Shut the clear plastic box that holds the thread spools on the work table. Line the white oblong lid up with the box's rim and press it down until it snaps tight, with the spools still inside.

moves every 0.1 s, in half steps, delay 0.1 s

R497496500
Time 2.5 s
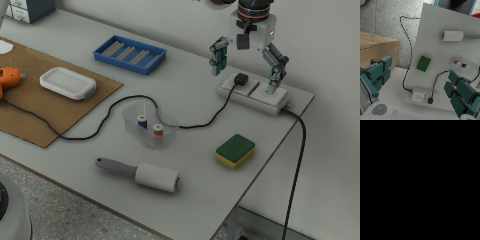C538 R537668495500600500415500553120e443553444

R490498506500502500500
R476504516500508500500
R456510531500516500500
R436514549500522500500
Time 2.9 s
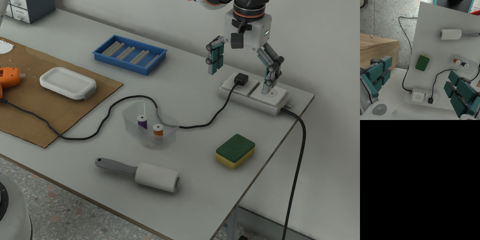C538 R534669498500600500417500556120e442553444

R424518559500526500500
R420522563500528500500
R418522564500528500500
R420522563501528501500
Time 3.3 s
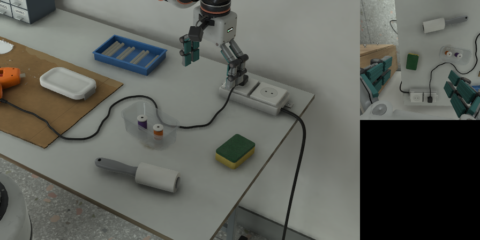C538 R518674511500600499431501572120e437552448

R420522563501530501500
R420524563501530501500
R421524565501528501500
R421524565501528501500
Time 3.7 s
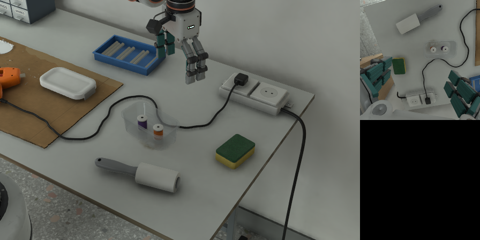C538 R500680526500600499449501586120e433552454

R420526563501528501500
R421526562501528501500
R421526562501528501500
R422526563501528501500
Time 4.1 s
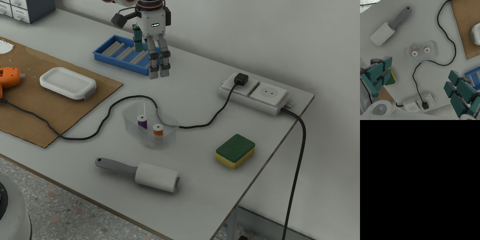C538 R480687542500600499473501596120e428555464

R421528562501528501500
R423530560501528501500
R424530562501528501500
R424530562501530501500
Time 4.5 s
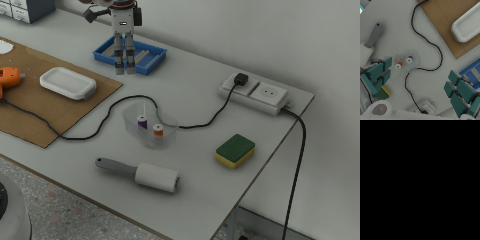C538 R464693555500600499492501600120e425558472

R425532561501530499500
R424532559501528499500
R424534559501528501500
R427538559501528501500
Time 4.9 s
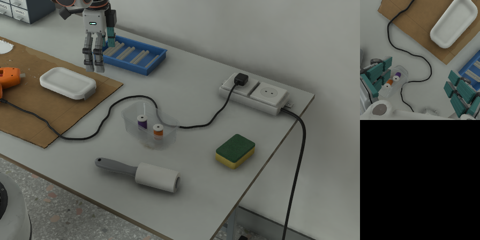C538 R447701569501600499516501599120e420564483

R428540558501528501500
R427542556501528501500
R430546554501528501500
R434550553501528501500
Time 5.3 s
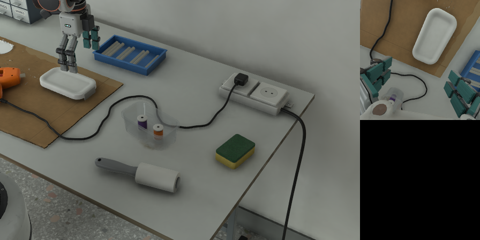C538 R428713584501600499540501592120e412576497

R445550546503522500500
R458546534503516500500
R472534520501510501500
R484522509
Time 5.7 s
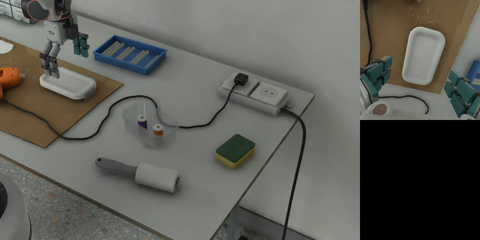C538 R418724592501600499553500585120e408586505

R493512504
hold
hold
hold
hold
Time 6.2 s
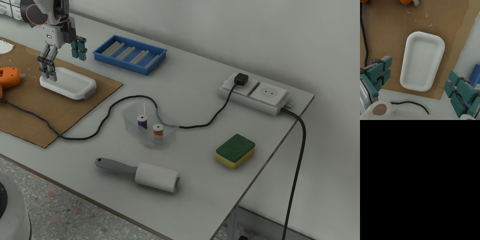C538 R417726593500600500552500585120e408588506

hold
R502494496
hold
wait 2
R501514499
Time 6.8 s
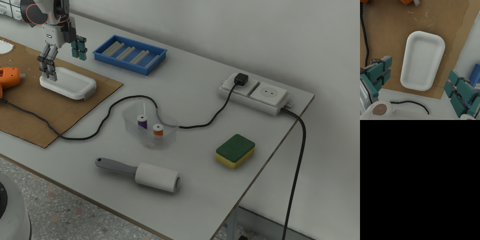C538 R417725593500600500552500585120e408587506

R503532500
R503546500
R503548500
R501536499
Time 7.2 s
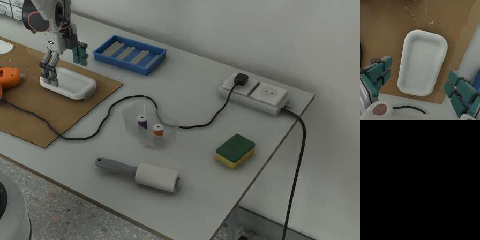C538 R418732593500600500552500585120e408592509

R500522497
R500508497
hold
R500496497500500500466
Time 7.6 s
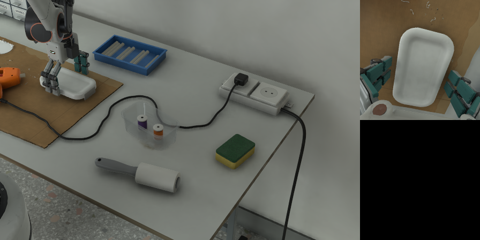C538 R418739593500600500552500585120e409597512

hold
hold
hold
hold
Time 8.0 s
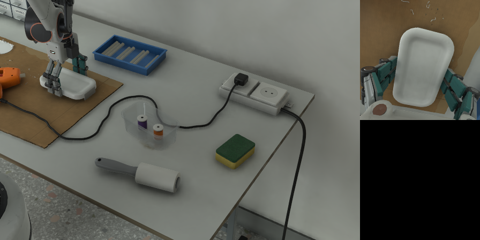C538 R418738593500600500552500585097e409597512

R501498499
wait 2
R503482497
R506462495
R514438485500502500500
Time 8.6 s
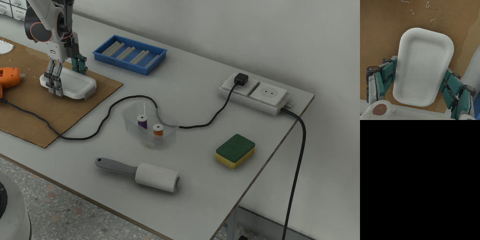C538 R418736593500600499552500585097e409594510

R524422476500504500500
R541422461501504501500
R554432452501504501500
R563446444500506500500
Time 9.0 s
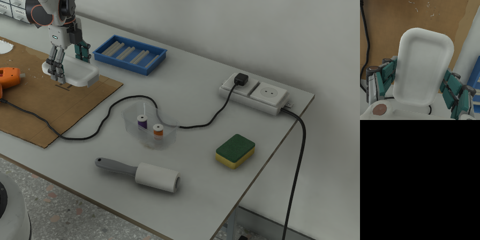C538 R424722588500600500554500584097e411583503

R567456440499506499500
R570466438499506499500
R573474435500506500500
R575482434500506500500
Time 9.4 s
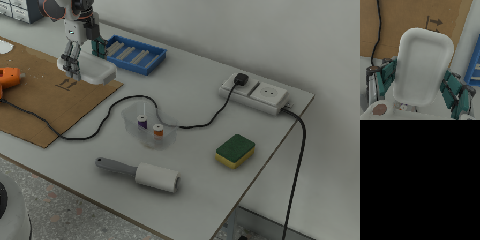C538 R441712574500600500558500581097e419571491

R575488434499506499500
R575494434499506499500
R575498434
R575504434500504500500
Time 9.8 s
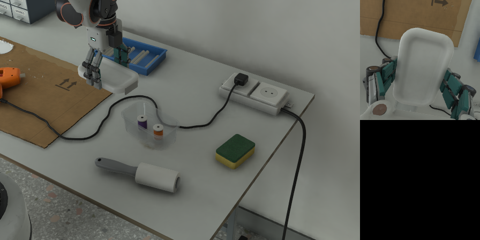C538 R455710561500600500562500579097e425568485

R575510434499506499500
R572518436499506499500
R567524440499506499500
R555528451
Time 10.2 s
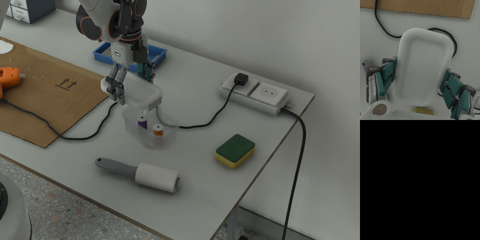C538 R472713547500600500564500576097e434568481

R542528463500502500500
R526524475
R512516487
R505506493
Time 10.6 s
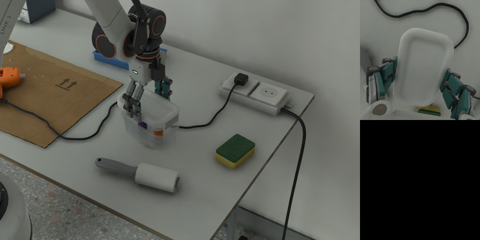C538 R482720538500600500566500575097e442572481

hold
hold
hold
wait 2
R497498500
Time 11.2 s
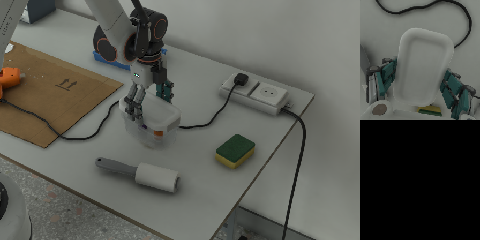C538 R483721538500600500566500575097e442572481

hold
hold
hold
R501500499499500501500
R503504500498502504500
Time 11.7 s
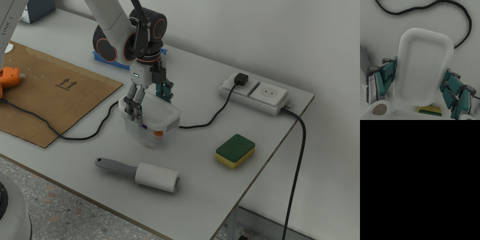C538 R482721538500600500566500575097e442572481

R503506500497502505500
R501508499497500508500
R501508499498500507500
R500508500
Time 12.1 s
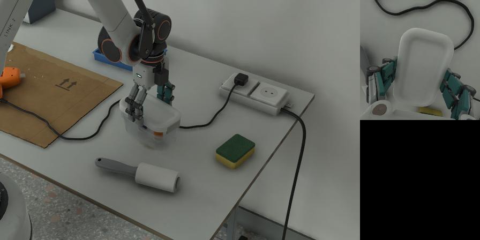C538 R483723539495600497566505575097e445575483

R497506500499500501500
R499504499
R503504497
R502504496
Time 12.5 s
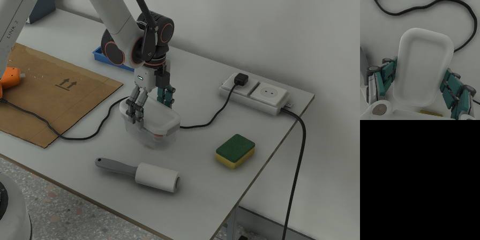C538 R483725539494600497566507574097e445577483

hold
R495500497
R492500497501500499500
R493500498502500496500
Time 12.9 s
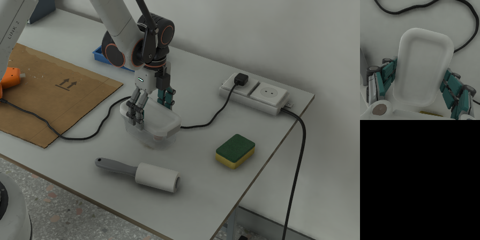C538 R482726538494600497566506574097e445577484

R496500498503500495500
R496500498503500495500
R496500498502500493500
R497500500
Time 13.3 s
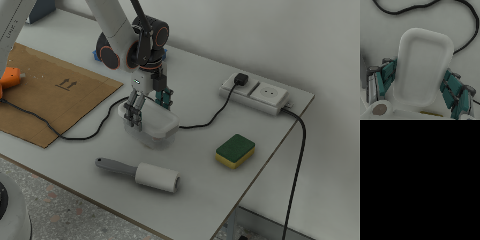C538 R482727538497600499567503575097e444576484

R499502499502500496500
R500506497
R500508497
R499508499
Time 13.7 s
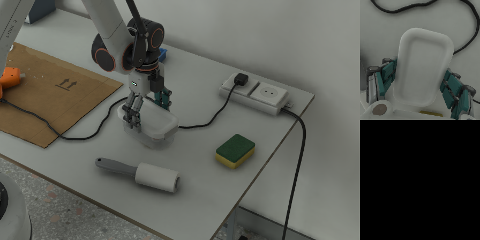C538 R481728538501600500567500575097e444577485

R499508499
R499510499
R499498499
hold
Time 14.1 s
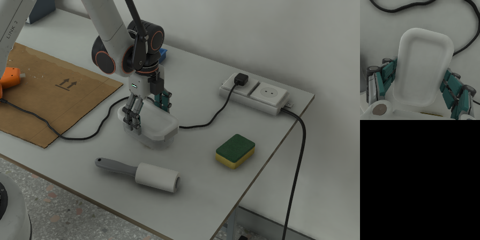C538 R481729538501600500567500575097e444578485

hold
R500496497
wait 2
R500496497500500500523
hold
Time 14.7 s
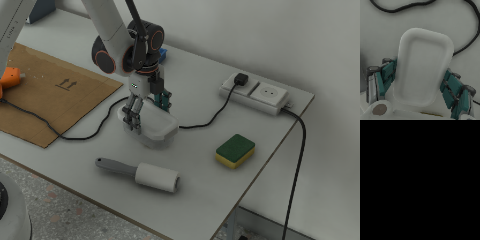C538 R481729538501600500567500575097e444578485

hold
hold
R500496500
R500482500
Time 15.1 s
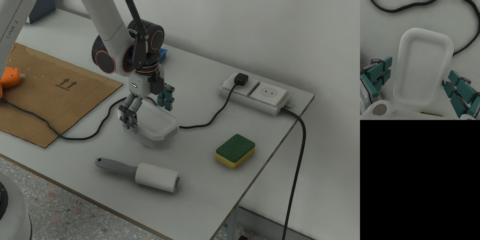C538 R481729538501600499567500575120e444577485

R499464499
R499438496
R500414497
R500410497
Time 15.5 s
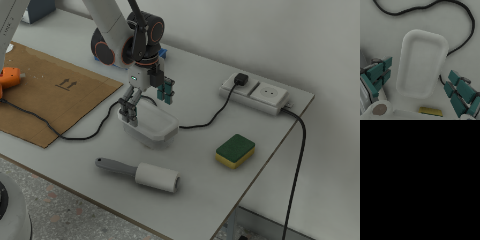C538 R481721539501600499567500575120e441572481

R499418499
R500438500
R501460499
R501480499
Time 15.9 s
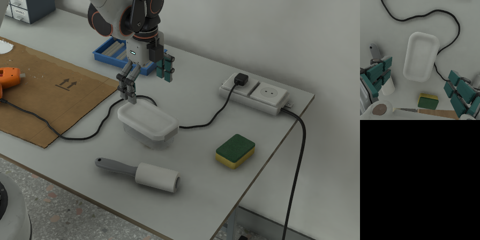C538 R481704538500600499567500575120e435562472

R499492499
hold
hold
hold
